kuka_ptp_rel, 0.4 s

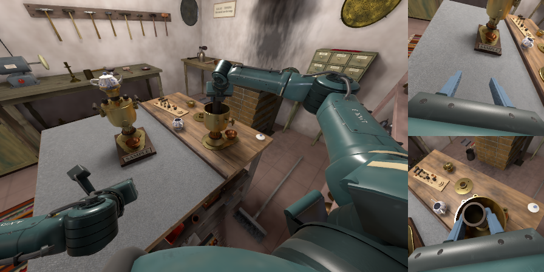R joints 101 51 -98 81 60 -70 -117, 650 -388 276, 59 -30 -75, -45 -89 0, 41. L joints 78 31 -97 136 23 -104 -76, 422 91 181, 79 6 -61, 8 -100 1, 63. Torso joints 400. Base. Head -27 38. Camera 106 -39 550, 70 -36 -62, -45 -89 0

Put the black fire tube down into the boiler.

R: PTP_REL {A1 -0.32, A2 0.02, A3 -0.06, A4 0.00, A5 -0.22, A6 0.29, A7 0.19}
R: GRIP(31.5)
